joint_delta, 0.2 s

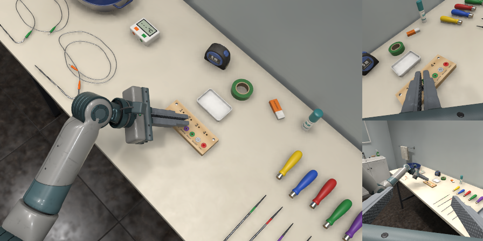R joints 48 23 -26 94 -71 83 -37, 596 -18 402, -18 95 -27, 97 13 -21, 128. L joints 8 15 63 91 41 -71 118, 495 724 59, 79 20 -58, 13 -98 -16, 5. Torso joints 827. Camera 440 331 934, 5 41 -91, 100 2 7

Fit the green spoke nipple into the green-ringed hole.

R500500500500500500500500 L517431567432700621366501
